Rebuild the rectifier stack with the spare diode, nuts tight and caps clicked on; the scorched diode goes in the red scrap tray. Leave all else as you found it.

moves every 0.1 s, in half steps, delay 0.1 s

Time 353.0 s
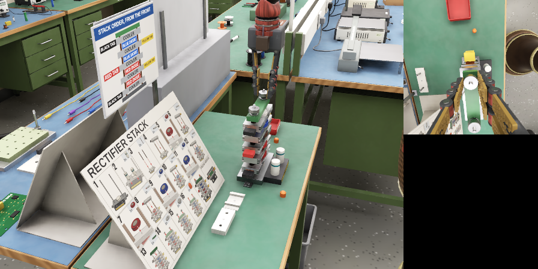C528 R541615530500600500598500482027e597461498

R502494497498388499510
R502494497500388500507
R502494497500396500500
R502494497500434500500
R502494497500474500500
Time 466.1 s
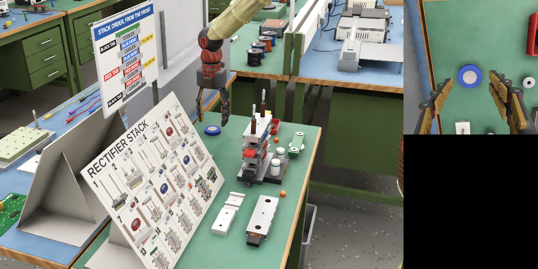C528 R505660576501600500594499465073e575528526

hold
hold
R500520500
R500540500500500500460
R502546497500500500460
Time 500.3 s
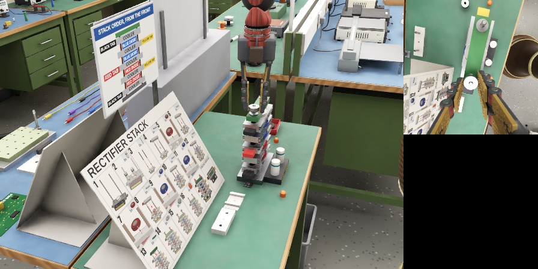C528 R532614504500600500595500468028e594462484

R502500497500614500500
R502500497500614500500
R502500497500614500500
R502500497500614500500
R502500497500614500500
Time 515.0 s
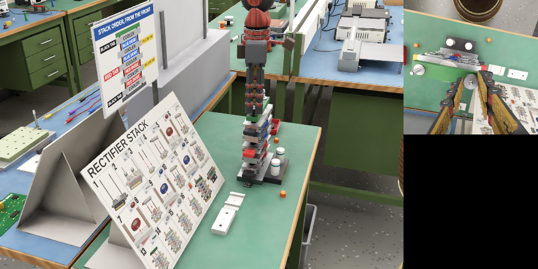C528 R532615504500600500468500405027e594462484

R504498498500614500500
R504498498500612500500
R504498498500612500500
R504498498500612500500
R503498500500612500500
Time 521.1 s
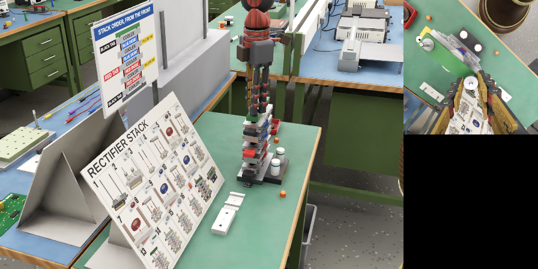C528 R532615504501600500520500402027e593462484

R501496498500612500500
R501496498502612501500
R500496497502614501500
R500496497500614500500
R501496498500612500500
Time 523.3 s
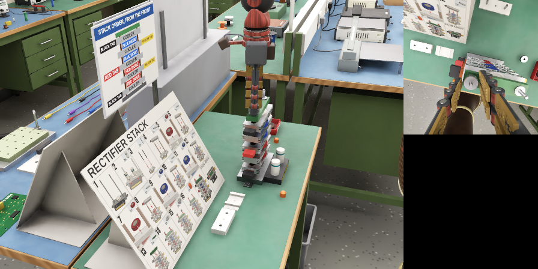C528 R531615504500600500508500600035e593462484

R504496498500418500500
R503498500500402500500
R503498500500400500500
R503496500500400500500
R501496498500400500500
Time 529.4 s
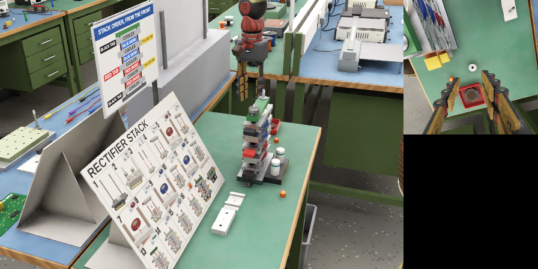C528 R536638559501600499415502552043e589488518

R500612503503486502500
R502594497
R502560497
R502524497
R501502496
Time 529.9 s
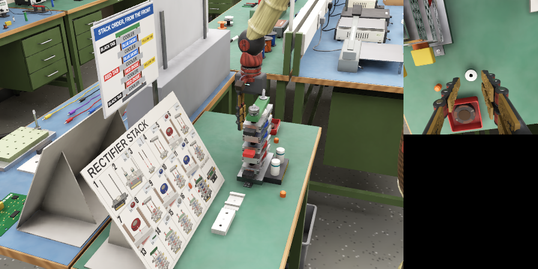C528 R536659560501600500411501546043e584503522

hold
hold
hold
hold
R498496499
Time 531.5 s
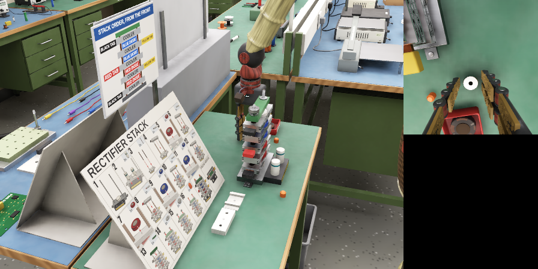C528 R535668559501600500412500547043e582511523

R502496497500500500460
R501498498500500500460
R501498498500500500460
hold
hold
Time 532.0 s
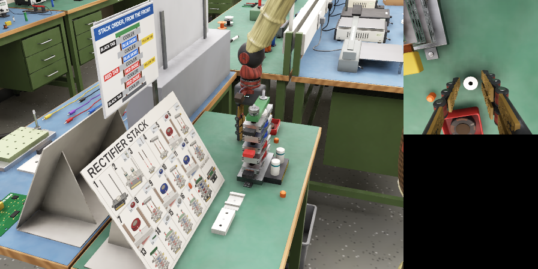C528 R535668559501600500412501547041e582511523

R502494497500500500460
hold
R501496498
hold
hold
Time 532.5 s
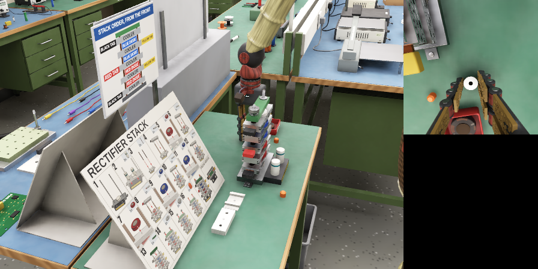C528 R535668559501600500412501547028e582511523

hold
hold
R503498500
hold
R502500497
R502500497
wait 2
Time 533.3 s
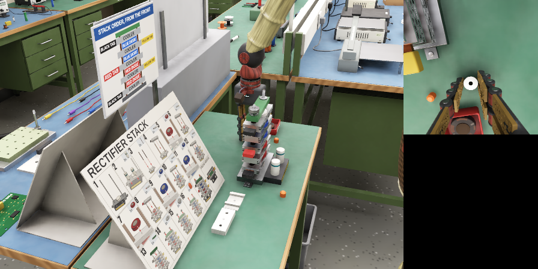C528 R535668559501600500412501547028e582511523

R502472497
R502444497
R501430498502494501500
R504438495500484500500
R502442497498466499500
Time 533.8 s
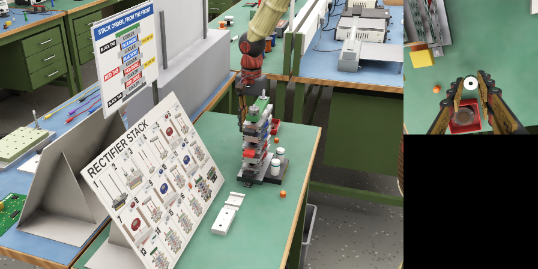C528 R536658559500600501410500544028e584503522

R500444497498448499500
R500444497500426500500
R503446492500408500500
R503444492500396500500
R505444491498392499500
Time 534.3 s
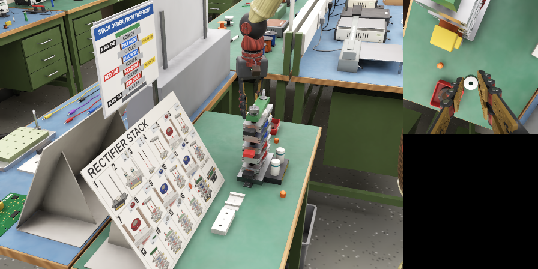C528 R536643558500600500404500471028e588490518

R503444490500392497500
R504446488501390498500
R503448487500390500500
R504448485498390499500
R505446484498390499500
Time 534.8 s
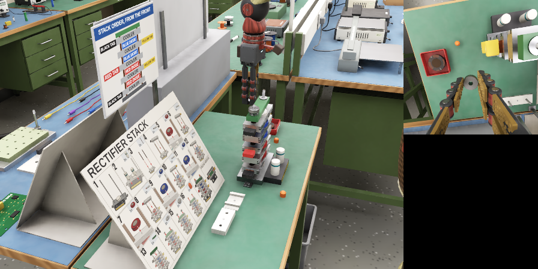C528 R536630555501600500474500404028e592480514

R505446484500390500500
R505448481500392500500
R505450478500392500500
R507450475498390499500
R506450474498390499500
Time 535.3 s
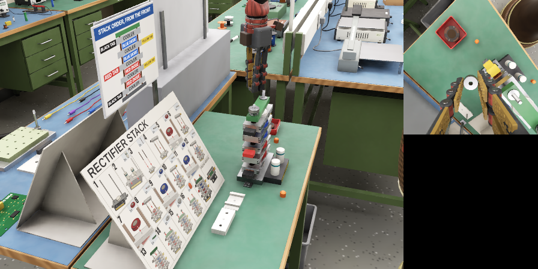C528 R537618551500600500560500420028e595471510

R506452469500390500500
R508454468500390500500
R509458463500390500500
R507460462498392499500
R510466459498398499500
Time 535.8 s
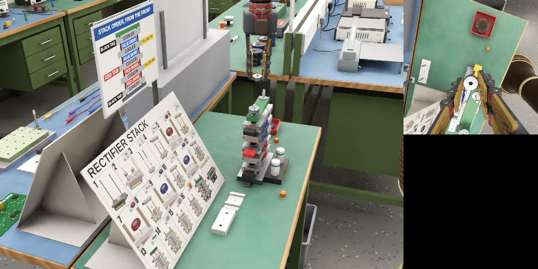C528 R539606542500600500598500519028e601461501

R509470456500406500500
R510478452500424500500
R510490452500444500500
R510510462498466499500
R506524477498484499500
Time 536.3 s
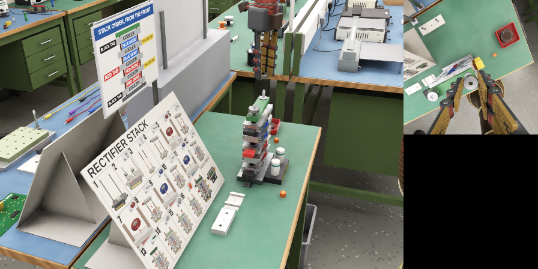C528 R541603531500600501568499573028e604456495

R503520490
hold
hold
hold
R504496495
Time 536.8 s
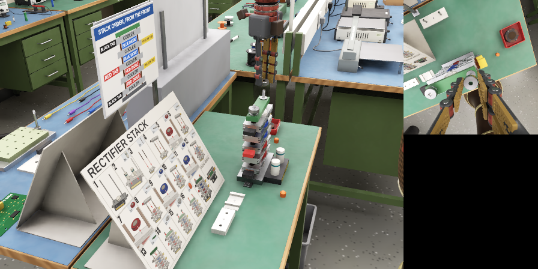C528 R541606530501600500567499574028e603457495

hold
hold
R502496497
hold
hold
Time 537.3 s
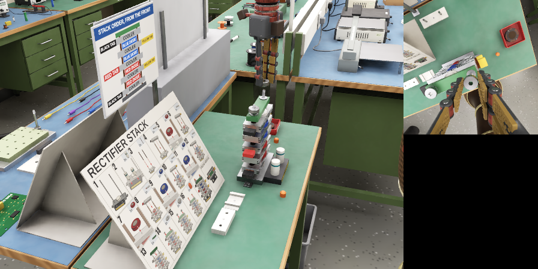C528 R541606529501600500567499574028e602458495

hold
R504508498
R506518499
R506522499
R504516498
R502510497
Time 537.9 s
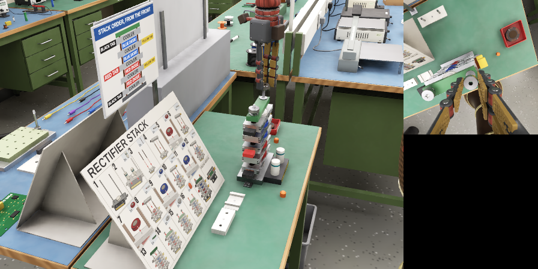C528 R541609529501600500567499574028e601459496

hold
R502510497500500500500
hold
hold
R500506500
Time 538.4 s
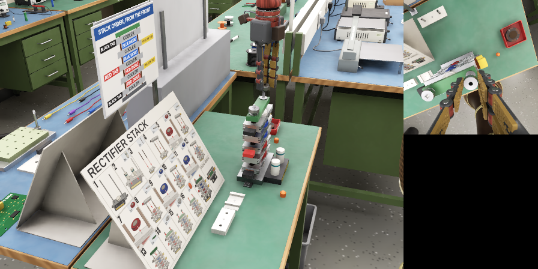C528 R541609529500600500567499574028e601459496

R499504502
hold
R502502501
R503496500
R503496500
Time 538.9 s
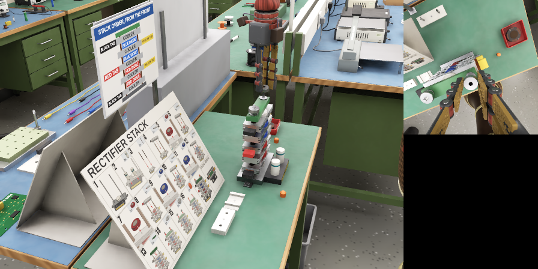C528 R541611530501600500567499574028e600460497

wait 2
R501496498
hold
R501498498
R501510498
R501522498500506500500
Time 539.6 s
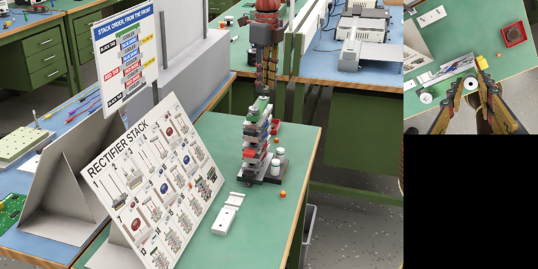C528 R541611530501600500567499574028e600461497

R501518498500546500500
R503506500502588501500
R502500497502608501500
R501500498502612501500
R501500498502614501500
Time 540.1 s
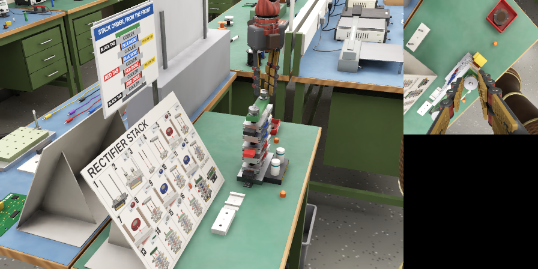C528 R541614530501600500598499520028e599462498

R501500498502614501500
R500500497502614501500
R500500497502614501500
R500500497502614501500
R498498499502614501500
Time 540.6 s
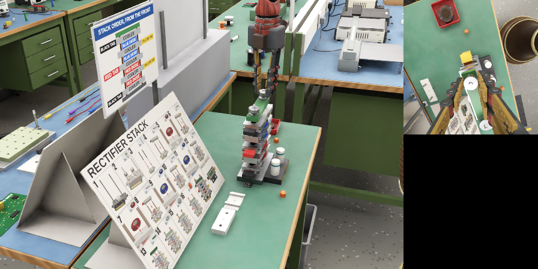C528 R542614530501600500567500426028e599462497

R498498499502614501500
R498498499502612501500
R498498499502612501500
R497498500502614501500
R499498502503614502500
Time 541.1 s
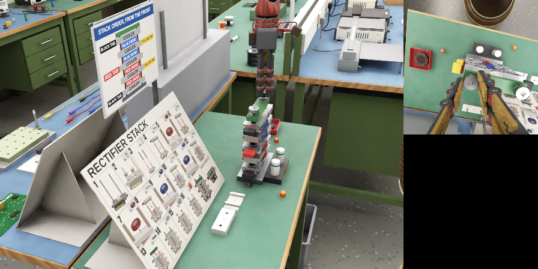C528 R542614529501600499470500405028e599463498

R499498502503614502500
R499498502502614501500
R499498502502614501500
R499498502503614500500
R500498503503612500500
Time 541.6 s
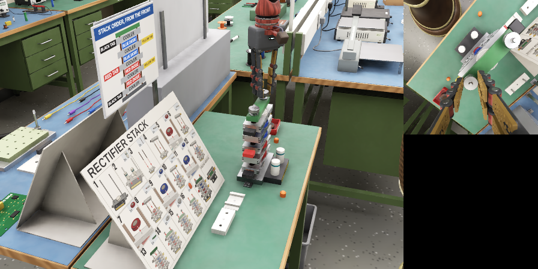C528 R541614529501600500402500478028e599462497

R500496503502612501500
R500496503502614501500
R500496503502614501500
R502496501502614501500
R502496501502614501500
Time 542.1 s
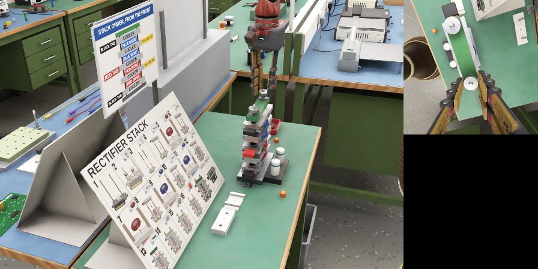C528 R541614529500600500424501566028e599462497

R503496502501614498510
R503496502501612498507
R503496500502606501500
R503496500502568501500
hold
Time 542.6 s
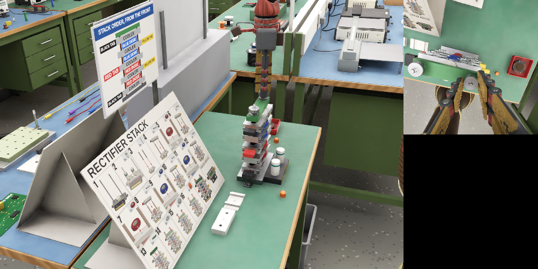C528 R541614530500600500523500597030e599462498

hold
hold
hold
hold
hold
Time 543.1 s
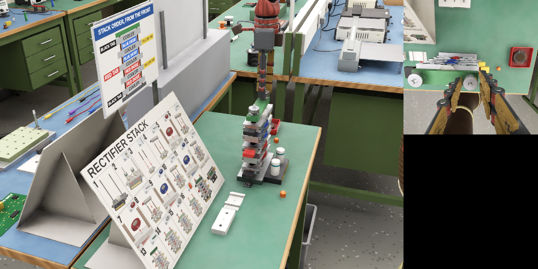C528 R541614530500600500527500596035e599462497

hold
hold
R503496500
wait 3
R502496497500456500500
R502496497500408500500
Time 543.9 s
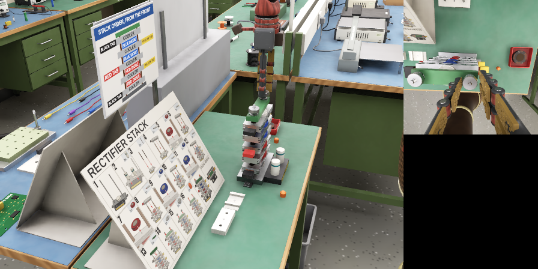C528 R541614530501600500524500597035e599462497

R501496498500388500500
R503496500500388500500
R504496498500388500500
R502496497500388500500
R502496497500388500500
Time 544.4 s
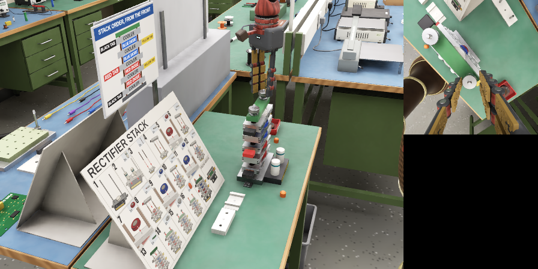C528 R541614530501600500430500571035e599462497

R502496497500388500500
R502498497500388500500
R501498498500388500500
R503496500500388500500
R503496500500388500500
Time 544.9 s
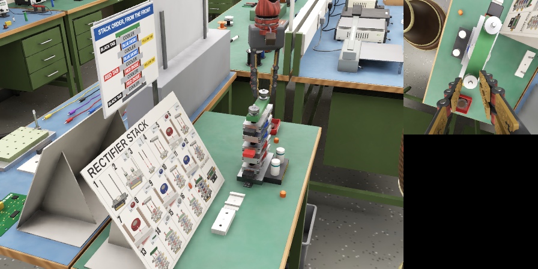C528 R541614530500600500403500475035e599462497

R502496497500388500500
R502496497500388500500
R502496497500388500500
R502496497500388500500
R502496497500388500500
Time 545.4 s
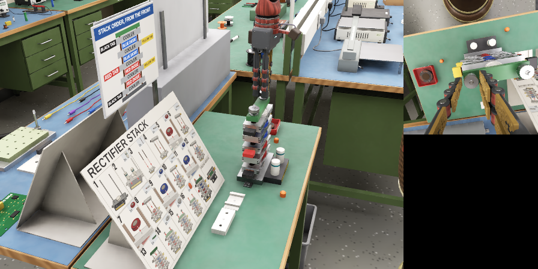C528 R541614530500600500472500404035e599462497

R501496498500388500500
R501498498500388500500
R502498497500388500500
R502496497500388500500
R502496497502388501500
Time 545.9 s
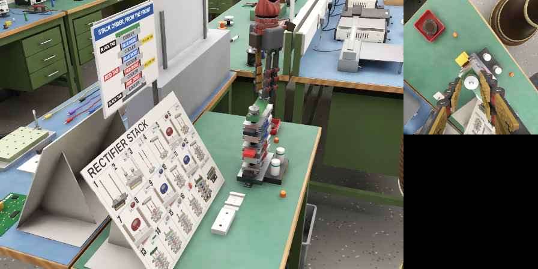C528 R541614530501600500569499427035e599462498

R502496497502388501500
R504496498500388500500
R501496498500388500500
R501496498500388500465
R502496497500388500500
